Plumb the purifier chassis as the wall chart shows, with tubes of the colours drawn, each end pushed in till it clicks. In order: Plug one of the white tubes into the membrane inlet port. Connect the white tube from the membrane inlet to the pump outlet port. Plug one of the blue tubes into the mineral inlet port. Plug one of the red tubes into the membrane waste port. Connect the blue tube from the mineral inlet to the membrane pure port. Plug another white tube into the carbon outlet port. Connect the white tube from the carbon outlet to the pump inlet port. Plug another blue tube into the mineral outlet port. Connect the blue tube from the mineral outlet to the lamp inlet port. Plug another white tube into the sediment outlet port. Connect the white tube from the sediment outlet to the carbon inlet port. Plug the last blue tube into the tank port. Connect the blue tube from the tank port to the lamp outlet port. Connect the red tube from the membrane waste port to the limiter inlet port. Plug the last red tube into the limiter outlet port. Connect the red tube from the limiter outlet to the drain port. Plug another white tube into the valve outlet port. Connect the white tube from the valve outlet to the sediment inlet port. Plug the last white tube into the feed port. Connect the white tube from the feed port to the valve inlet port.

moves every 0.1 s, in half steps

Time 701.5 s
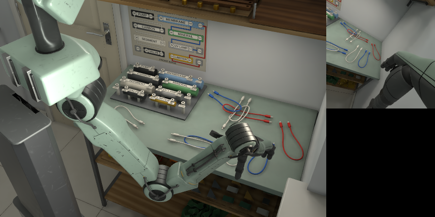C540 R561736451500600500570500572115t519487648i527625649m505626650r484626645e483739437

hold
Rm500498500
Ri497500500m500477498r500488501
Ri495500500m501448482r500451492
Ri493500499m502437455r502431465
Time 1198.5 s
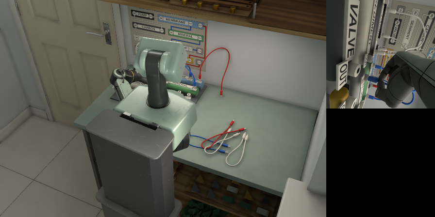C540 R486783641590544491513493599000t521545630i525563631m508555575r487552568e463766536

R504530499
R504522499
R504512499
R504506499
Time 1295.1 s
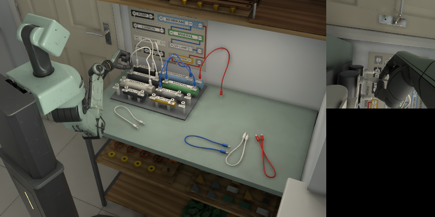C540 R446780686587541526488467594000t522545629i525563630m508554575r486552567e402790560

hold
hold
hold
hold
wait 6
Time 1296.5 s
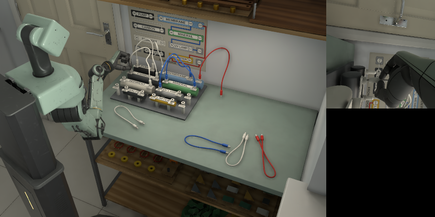C540 R445782686587541526487467594000t522545629i525563630m508554575r486552567e402790560

R500530500
R502532501
R499534502
R497536501
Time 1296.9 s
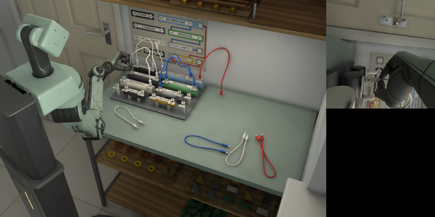C540 R445783686587541527488466593000t522546628i525564630m508554575r486552567e402790559

R496536501
R496538501
hold
R499536502
R499526502
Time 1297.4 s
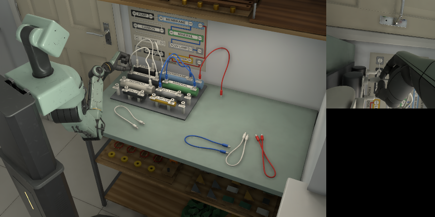C540 R445783686587541527488466593000t521546628i525564630m508554575r486552567e402790559

R499518502
R499512502
R499508502
hold
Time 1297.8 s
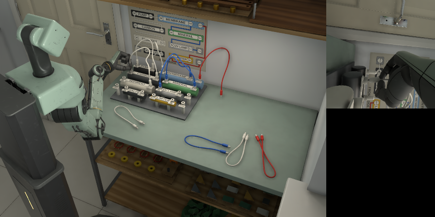C540 R445782686587542526488467594000t521546628i525564630m508554575r486552567e402790560

hold
R498510499
R501512498
R500518500
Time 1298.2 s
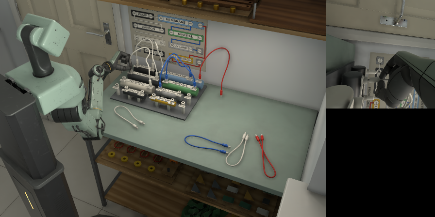C540 R445782686587542526487467594000t521546628i525564630m508554575r486552567e402790559

R500526500
R502532501
R504536501
R502538501
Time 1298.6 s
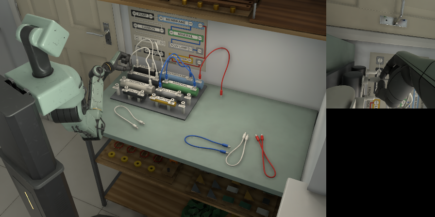C540 R445783686587541527487466593000t521547628i525564630m508554575r486552567e402790559

R500542500
R496542499
R496544499
hold
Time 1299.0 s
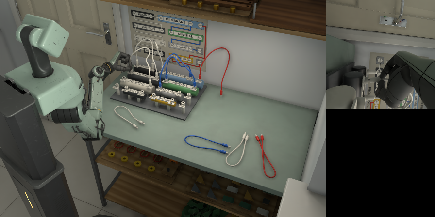C540 R445783685587541527488465593000t521547628i525565630m508554575r486552567e402791559

R501542503
R503532503
R502520501
R502516501
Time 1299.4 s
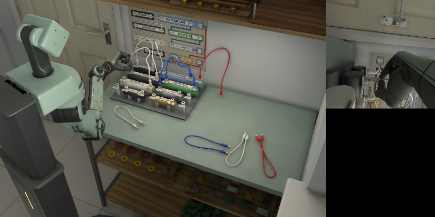C540 R445783686587542527488467593000t521547628i525564630m508554575r486552567e402790559

R500512500
R500512500
hold
hold
R500512500
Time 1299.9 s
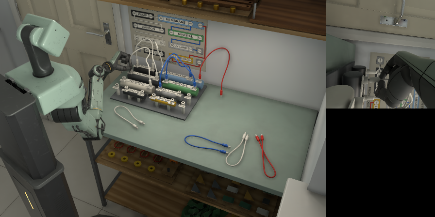C540 R445783686587542526488467594000t521547628i525564630m508554575r486552567e402790559

R502512501
R502520501
R502528501
R504534501
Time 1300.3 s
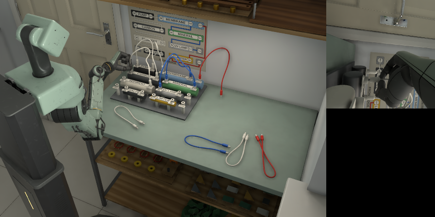C540 R445783686587541527487466593000t521547628i525564630m508554575r486552567e402790559

R506538502
R504542501
R500544500
R496546499
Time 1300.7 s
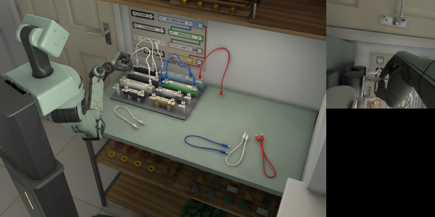C540 R445783686587541527487466593000t521547627i525565630m508554575r486552567e402790559

R494546498
R498546499
R504544501
R504534501
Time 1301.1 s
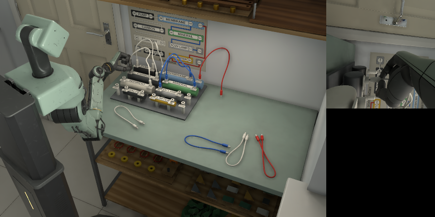C540 R445783685587542527488466593000t521547627i525565630m508554575r486552567e402791559

R501522503
R502516501
R502512501
hold
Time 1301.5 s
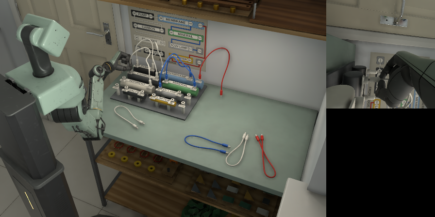C540 R445783686587542526488467594000t521547628i525564630m508554575r486552567e402791559

R500512500
hold
hold
R501508498
R503504497
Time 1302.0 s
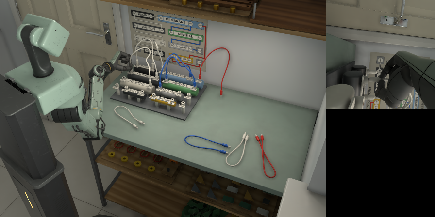C540 R445783685587542526488467594000t521547628i525564630m508554575r486552567e402791559

R503502497
R503504497
R503512497
R503518499
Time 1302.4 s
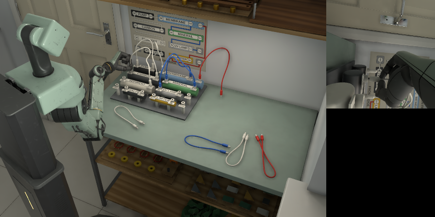C540 R446783685587542526487467594000t521547628i525564630m508554575r486552567e402791559

R504524499
R504528501
R504530501
R501528498
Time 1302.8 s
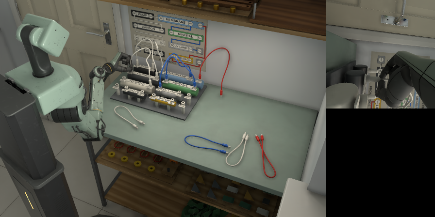C540 R446784685587542527488466593000t521547627i525564630m508554575r486552567e402791558

R499526496
R499528497
R501528498
R503526499
R503520499
